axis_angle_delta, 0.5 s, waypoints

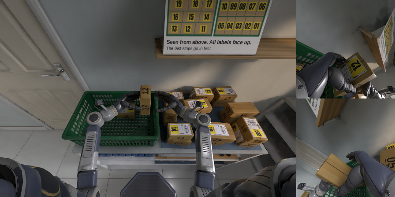R 478 -49 290, 1 100 0, 100 -1 -1, 96, tips 15 -15 121, 21 109 123, 4 110 124, -12 110 120, -28 107 100. L 483 43 290, 0 -100 -2, -100 0 1, 89, tips 15 6 124, 21 -99 126, 4 -98 125, -13 -98 122, -28 -106 101. Base. Head 0 50. Camera 110 0 749, 64 0 -77, 0 -100 0

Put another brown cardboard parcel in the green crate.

right position: -2.8 -12.7 -0.3; rotation: -0.99 -0.12 -0.11 27.2; thumb: 0.0 0.0 0.0; index: 0.0 0.0 0.0; middle: 0.0 0.0 -0.1; ring: 0.0 0.1 0.0
left position: -2.0 7.0 -6.9; rotation: 1.00 -0.01 -0.01 31.7; gripper: 7.5; thumb: 0.1 -2.7 0.2; index: -0.1 1.4 0.2; middle: 0.0 0.8 0.0; ring: 0.0 0.6 0.1; little: 0.0 0.0 0.0
base: 0.0 0.0 0.0
